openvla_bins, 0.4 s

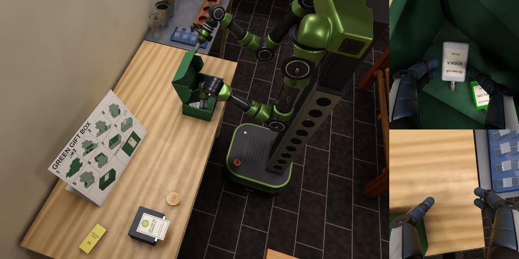R 11 -462 1572, -34 33 88, 35 -82 45, 75, tips 0 -47 145, 12 45 147, -12 46 147. L 22 -134 1499, -23 55 80, -22 -83 51, 58, tips 0 38 145, 12 -36 147, -12 -38 147. Base. Camera 2089, 3 -52 -85

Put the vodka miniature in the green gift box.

128 128 128 128 128 128 153 128 128 128 128 128 128 128 128 128 128 113 103 128 128 128 116 128 128 128 128 128 128 128 128 128 128 128 128
